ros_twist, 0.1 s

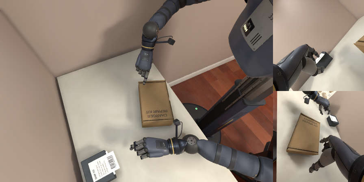R 456 -68 144, -3 -9 -100, 27 96 -9, 72, tips 15 -12 123, 15 106 124, 7 44 75, -10 40 66, -21 39 60. L 510 305 97, 68 16 -72, -73 9 -67, 24, tips 15 -20 124, 15 -74 125, 6 -44 74, -10 -40 66, -21 -39 60. Base. Camera 511 423 776, 0 -52 -85, -100 1 0

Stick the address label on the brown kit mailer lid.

right_twist: {linear: {x: 0.000, y: 0.000, z: 0.000}, angular: {x: 0.00, y: 0.00, z: 0.00}}
right_gripper: {position: 0.072}
right_thumb: {thumb_x: 0.000, thumb_y: 0.000, thumb_z: 0.000}
right_index: {index_x: 0.000, index_y: 0.000, index_z: 0.000}
right_middle: {middle_x: 0.000, middle_y: 0.000, middle_z: 0.000}
right_ring: {ring_x: 0.000, ring_y: 0.000, ring_z: 0.000}
right_little: {little_x: 0.000, little_y: 0.000, little_z: 0.000}
left_twist: {linear: {x: 0.122, y: 0.084, z: -0.039}, angular: {x: -0.32, y: -0.68, z: 0.33}}
left_gripper: {position: 0.024}
left_thumb: {thumb_x: 0.000, thumb_y: 0.000, thumb_z: 0.000}
left_index: {index_x: 0.000, index_y: 0.000, index_z: 0.000}
left_middle: {middle_x: 0.000, middle_y: 0.000, middle_z: 0.000}
left_ring: {ring_x: 0.000, ring_y: 0.000, ring_z: 0.000}
left_little: {little_x: 0.000, little_y: 0.000, little_z: 0.000}
cmd_vel: {linear: {x: 0.000, y: 0.000}, angular: {z: 0.00}}
